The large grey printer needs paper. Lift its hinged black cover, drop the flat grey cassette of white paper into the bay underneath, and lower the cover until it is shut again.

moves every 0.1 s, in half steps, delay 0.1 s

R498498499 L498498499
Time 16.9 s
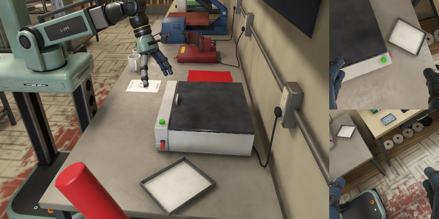C531 R310567398558577475443517419126t500425646i512574647m488574647e277530436 L491597465527592471449488415126t500575645i512426647m488426647e453548491

L498502506502504501500
L497510512504512499500
L496520522509520498500
L495530532513530497500
L495538540516536496500
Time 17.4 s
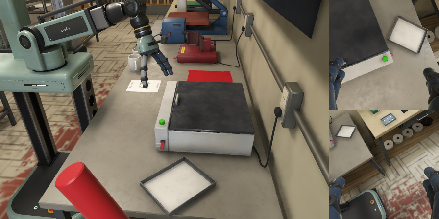C531 R310567398558577475443517419126t500425646i512574647m488574647e277530436 L491599466525592471445489417126t500575645i512426647m488426647e453549492

L494544546518542497500
L493548550519546497500
L492548552521548498500
L492548552521548498500
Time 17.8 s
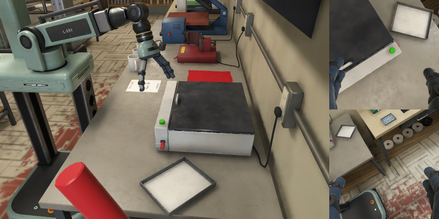C531 R310567398558577475443517419126t500425646i512574647m488574647e277530436 L490606473521594475429497430126t500575645i512426647m488426647e454553496

L492550552521548498500
L492550552522548496500
L492550552522548496500
L492550552522548496500
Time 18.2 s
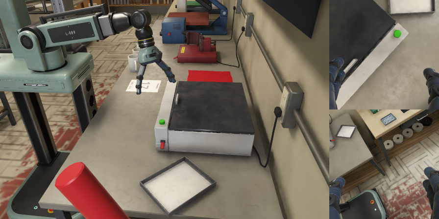C531 R310567398558577475443517419126t500425646i512574647m488574647e277530436 L489614481517597481413505451126t500575645i512426647m488426647e455559500

L492550552521548498500
L493548550519548497500
L493546550519546497500
L492542545518542497500
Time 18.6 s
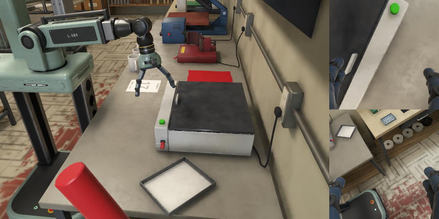C531 R310567398558577475443517419126t500425646i512574647m488574647e277530436 L487622490514598488403511476126t500575645i512426647m488426647e455564503

L493540542518538497500
L494534536515534498500
L495530532513530497500
L495524526511524499500
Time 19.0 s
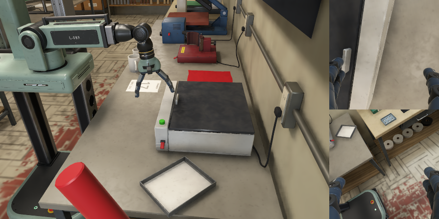C531 R310567398558577475443517419126t500425646i512574647m488574647e277530436 L486629497513599494401513499126t500575645i512426647m488426647e453569506

L497520520509520498500
L498512514507514498500
L500506508504508499500
hold
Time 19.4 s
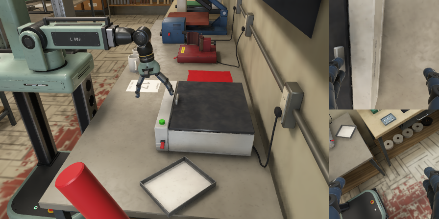C531 R310567398558577475443517419126t500425646i512574647m488574647e277530436 L486632500514599497402514511126t500575645i512426647m488426647e453572507

hold
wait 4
L497496497
hold
hold
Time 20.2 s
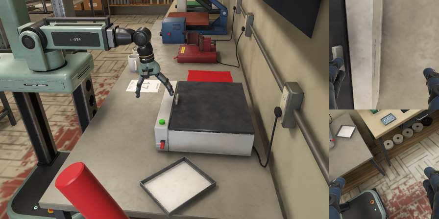C531 R310567398558577475443517419126t500425646i512574647m488574647e277530436 L486633501514599498402514514126t500575645i512426647m488426647e453572507

hold
L500500500
L500516500
L504532499
L511540497
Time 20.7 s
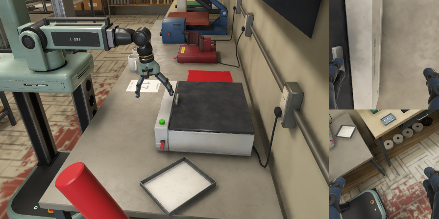C531 R310567398558577475443517419126t500425646i512574647m488574647e277530436 L486633501514599498402514514126t500575645i512426647m488426647e453573507

L520536495
L524524494
L526510495
L520488495499500496500
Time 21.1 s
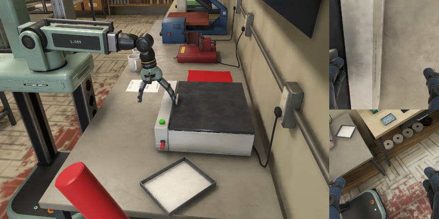C531 R310567398558577475443517419126t500425646i512574647m488574647e277530436 L488639500513599498402514514126t500575645i512426647m488426647e455577506

L516470496500500494500
L516446496499500489500i500494498m500494498
L519424497498500485500i500492497m500492497
L528404495498500479500i500489496m500489496
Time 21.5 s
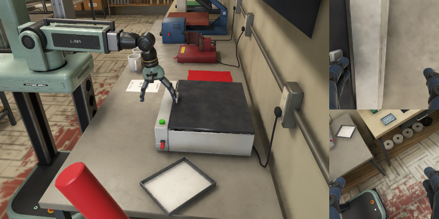C531 R310567398558577475443517419126t500425646i512574647m488574647e277530436 L490637500515599498402515514125t500575645i512433649m488433649e457575506

L539388492497500474500i500487495m500487495
L555380490495500472500i500484494m500484494
L568378487495500472500i500481493m500482493
L583384485495500472500i500479492m500479492
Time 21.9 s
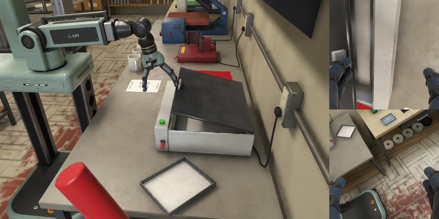C531 R310567398559577475443517419126t500425646i512574647m488574647e277530436 L494620500527596496405527513121t500575646i512437650m488436650e454564506

L596392483495500474500i500477491m500477491
L609404480497500474500i500476490m500477490
R507500498 L620414479496500476500i500478490m500478490
L628428479497500481500i500486493m500487493
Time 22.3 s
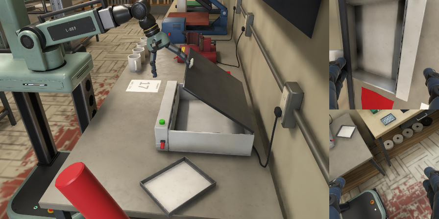C531 R309567398559577475443517419126t500425646i512574647m488574647e277530436 L506601498544590494411544512126t500575646i512424646m488423646e456552506

L629432477497500482500i500497498m500497498
L629438477497500481500i500504502m500504502
L631446478497500481500i500508504m500509505
L628456479497500481500i500511506m500512507
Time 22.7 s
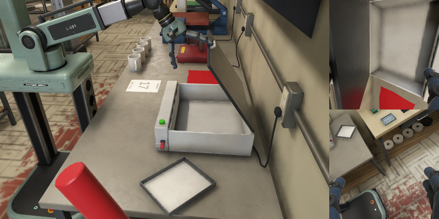C531 R310567398558577475443517419126t500425646i512574647m488574647e277530436 L526589495555583492418556512126t500575645i512409638m488410638e468545504

L622466480497500481500i500513506m500513507
L613476481498500483500i500514507m500514507
L604486483498500485500i500515507m500515507
L592494484499500489500i500514507m500515507
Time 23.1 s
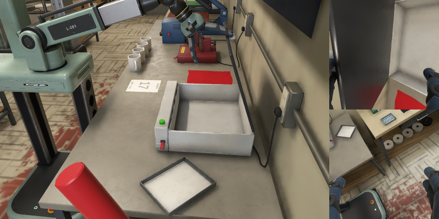C531 R310567398558577475443517419126t500425646i512574647m488574647e277530436 L545582492565575491425566511126t500575645i512417642m488417642e481543502

L580502487498500491500i500514507m500515507
L567506489500500494500i500514506m500515506
L555510490499500496500i500515506m500516506
L537512494i500516506m500516506
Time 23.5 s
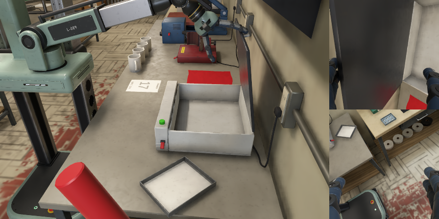C531 R310567398559577475443517419126t500425646i512574647m488574647e277530436 L556580491571570490431571510126t500575646i512421645m488421645e491543501

Lm500516506
Li500516506m500516506
Li500516505m500516505
Li500516505m500516505
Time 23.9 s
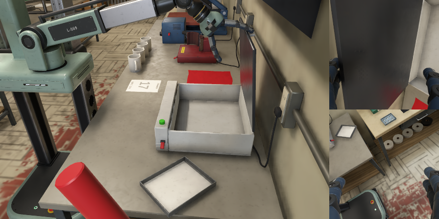C531 R310567398559577475443517419126t500425646i512574647m488574647e277530436 L562579490574567490434574509126t500575646i512424646m488424646e493544500

Li500516505m500516505
L504514499t500495500i500509503m500509503
L513498497501500498500t500488500i500503501m500503501
L522480496499500489500i500502501m500502501
L528458495497500482500t500490500i500502501m500502501
L524440496496500478500t500493500
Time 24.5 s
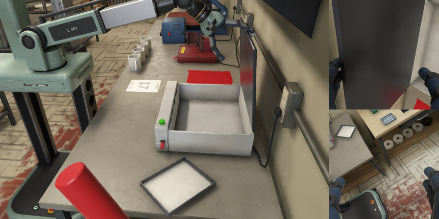C531 R310567398558577475443517419126t500425646i512574647m488574647e277530436 L563579490575565489435576509123t500565646i512425646m488425646e494544500

L506436500497500482500t500494500
L485444502497500487500t500495500m500499500
L453462506499500496500
L422478512501500504500t500497500
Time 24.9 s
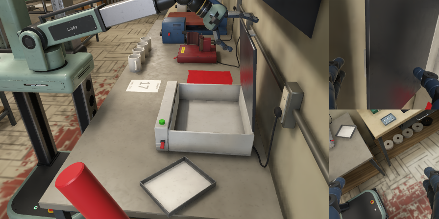C531 R310567398558577475443517419126t500425646i512574647m488574647e277530436 L566570489581557488443582508114t500557646i512426647m488426647e493541501

L399494514503500511500
L387508512504502516500t500498500
L383528497505506518500t500507500i500503501m500504501
L386542477507510521500t500497501i500510503m500511503
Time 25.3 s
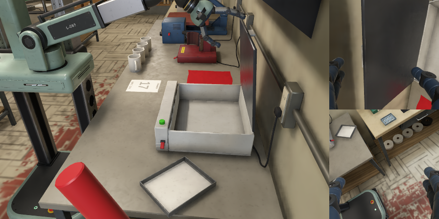C531 R310567398558577475443517419126t500425646i512574647m488574647e277530436 L553568491579560489440580509111t500555646i512426647m488425647e481538502

L400558450507516519500t500499500i500510500m500511500
L414568427507520519500t500496499i500510499m500510499
L427574411508524517500i500507498m500507498
L433576403510526517500t500499500i500508499m500508499
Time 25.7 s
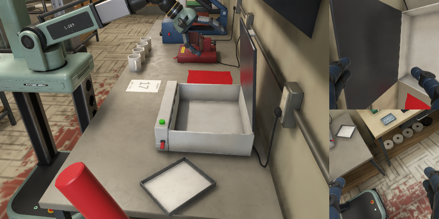C531 R310567398558577475443517419126t500425646i512574647m488574647e277530436 L538575486573567486434574514101t500554646i512436648m488436648e469542499

L436576401510526515500t500498500i500510500m500510500
L438578400510526515500t500496500i500511500m500511500
L438578400508528517500t500495500i500511500m500511500
L438578400508528517500t500494500i500511500m500511500
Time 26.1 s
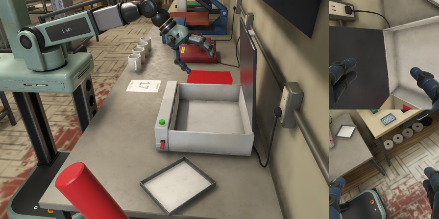C531 R310567398558577475443517419126t500425646i512574647m488574647e277530436 L528587471564574481431567527090t500553646i512446647m488446647e465549490

L438578402508528517500t500494500i500511500m500511500
L437580404508526515500t500494500i500511500m500512500
L439586406508526515500t500493500i500512500m500512500
L441590411508526515500t500493500i500512500m500512500
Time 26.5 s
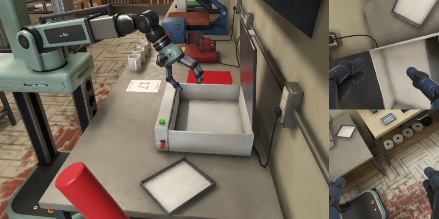C531 R310567398558577475443517419126t500425646i512574647m488574647e277530436 L517602454553581475431559542068t500545646i512460647m488460647e462556479

L442596416508528515500t500490500i500512500m500512500
L445602421508528515500t500489500i500513500m500513500
L447606427508528515500t500488500i500506500m500506500
L450610434506526514500t500488500i500506500m500506500
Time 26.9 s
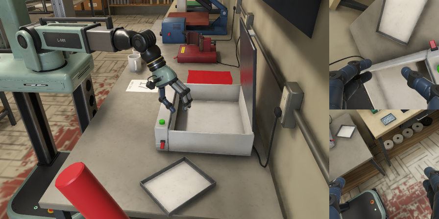C531 R310567398558577475443517419126t500425646i512574647m488574647e277530436 L508617440543586472433551554044t500535646i512474647m488474647e461566470

L454610442507524512500t500495499i500505499m500504499
L458610449507524512500t500487496i500514496m500513496
L462602458506522510500t500496499i500503499m500503499
L466594464506520510500t500488497i500507498m500507498
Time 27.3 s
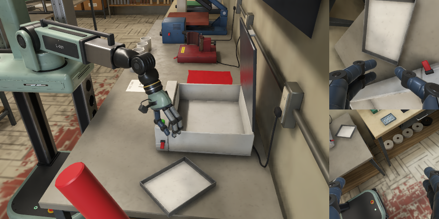C531 R310567398558577475443517419126t500425646i512574647m488574647e277530436 L501634430533590471438544565026t500524645i512482646m488482646e461578462

L471582471504516507500t500501502i500494502m500494502
L476572475504514507500
L481560480503512505500
L484548483503510505500
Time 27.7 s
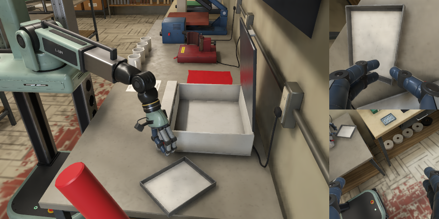C531 R310567398558577475443517419126t500425646i512574647m488574647e277530436 L496649424525592470443539572019t500519645i512483646m488482646e461589457

L489532489501506502500m500499500
hold
hold
hold
